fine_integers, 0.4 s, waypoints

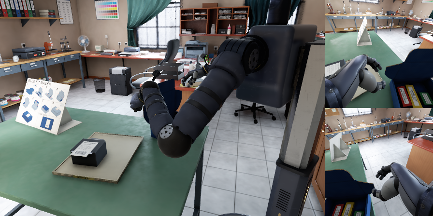R 583 -152 1059, 15 66 -74, 98 -22 0, 36, tips 15 22 124, 23 72 125, 6 72 125, -9 40 66, -21 39 60. L 510 250 1040, 24 -59 -77, -93 -36 -1, 36, tips 15 -21 124, 24 -72 125, 6 -72 125, -10 -40 66, -22 -39 60. Base. Camera -257 871 1425, 67 -64 -37, -70 -72 -1
58303,-15185,105923,-20064,-16139,-7791,3561,1523,2159,12406,2327,7191,12522,600,7248,12522,-948,4037,6553,-2136,3909,5962,51012,25013,103989,21766,-15078,7970,3561,1523,-2142,12418,2357,-7198,12524,631,-7208,12534,-994,-4015,6588,-2155,-3900,6001,0,0,0

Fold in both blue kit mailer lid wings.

58320,-15201,105931,-20055,-16137,-7789,3572,1547,2150,12403,2325,7196,12520,596,7186,12514,-948,4040,6560,-2112,3913,5904,54604,24938,105612,21786,-14466,8259,3535,1523,-2166,12417,2356,-7170,12575,631,-7203,12538,-1002,-4042,6567,-2118,-3980,5960,-3,1,0
